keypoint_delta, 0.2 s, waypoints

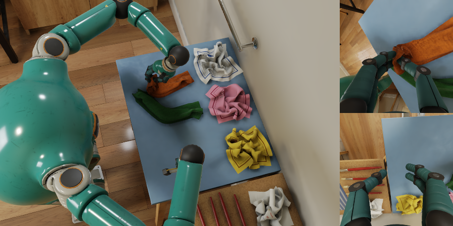R 115 1299 338, -1 100 0, -27 0 96, 40, tips 0 -29 145, 12 28 147, -12 28 147. L -3 1348 753, -39 91 11, 87 41 -27, 0, tips 0 9 147, 12 -8 148, -12 -9 148. Base. Camera 2180, 4 91 41, 100 -5 0

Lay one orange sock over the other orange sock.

R500501501500499495498499504t500499500i500501500m500500500 L519506501481493494481490492t500486493i500513494m500513494 B500500500
